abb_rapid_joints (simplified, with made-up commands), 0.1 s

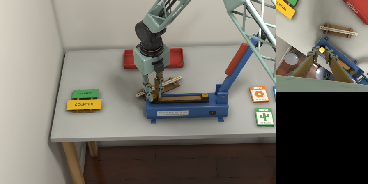R joints 46 45 102 -1 33 -165, 577 -560 115, 0 0 -100, -86 -51 1, 25. Torso joints 165. Base. Camera 553 740 1486, 5 -69 -72, -100 -1 -5
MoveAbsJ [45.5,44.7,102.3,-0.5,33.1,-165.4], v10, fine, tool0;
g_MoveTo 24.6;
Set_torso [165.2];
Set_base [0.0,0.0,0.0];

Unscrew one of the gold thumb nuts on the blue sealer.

MoveAbsJ [45.5,44.7,102.2,-0.6,33.0,-165.4], v10, fine, tool0;
g_MoveTo 22.3;
Set_base [-0.2,-0.1,0.0];
